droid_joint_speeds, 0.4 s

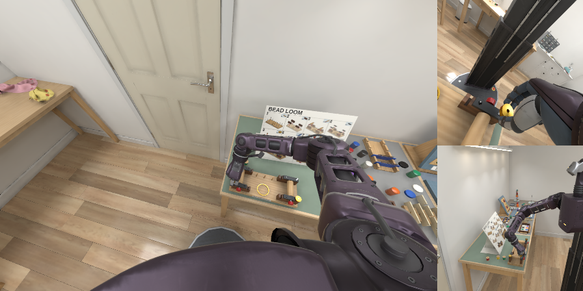R joints 57 39 -92 84 103 -74 -109, 363 -126 108, 0 0 -100, -85 53 0, 19, tips 13 24 105, 20 56 105, 5 55 106, -9 36 47, -18 35 43. Torso joints 836. Base. Head -8 55. Camera 122 -12 747, 57 -8 -82, -14 -99 0

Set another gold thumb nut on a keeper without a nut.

[0.02, -0.01, -0.03, 0.01, 0.00, 0.01, 0.00, 0.95, 0.000, 0.000, 0.000, 0.000, 0.000, 0.000, 0.000, 0.000, 0.000, 0.000, 0.000, 0.000, 0.000, 0.000, 0.000, 0.000, 0.000, 0.000, 0.000, 0.00, 0.00]
